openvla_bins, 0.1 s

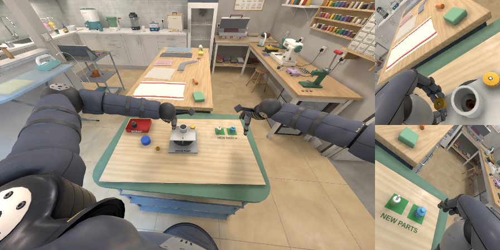R 299 -1 669, 1 70 72, 14 -71 69, 96, tips 15 -12 123, 21 106 124, 4 106 125, -13 107 122, -28 104 102. L -77 7 710, 1 70 72, 10 71 -69, 15, tips 15 -33 123, 23 -63 125, 7 -63 124, -9 -41 58, -21 -40 53. Base. Head 22 46. Camera 647, 0 -70 -72

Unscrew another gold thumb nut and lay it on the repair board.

128 128 128 128 128 128 255 128 128 128 128 128 128 128 128 128 128 128 128 128 128 128 128 128 128 128 100 98 1 128 128 128 128 128 128 128 128 128 128 127 127 128 127 127 128 128 128 128 128
